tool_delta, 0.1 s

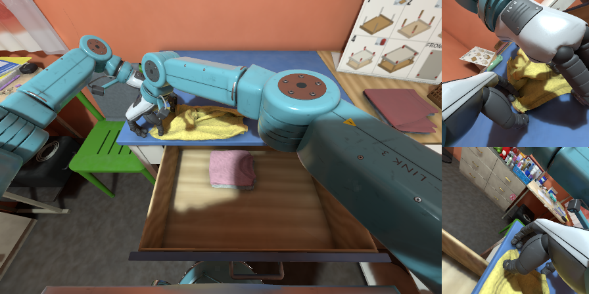R -218 386 327, 5 100 0, -100 5 4, 38, tips 15 21 124, 21 73 125, 4 74 125. L -201 383 437, 14 99 1, -99 14 -6, 43, tips 15 -17 124, 21 -75 125, 4 -75 125. Base. Head 0 55. Camera 1182, 0 82 58, 100 0 0

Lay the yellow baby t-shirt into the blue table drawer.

R499496503500500500467t503525493i499484496m500491497 L500498504500500500492t500492499i500504500m500501500 B500500500 E500500
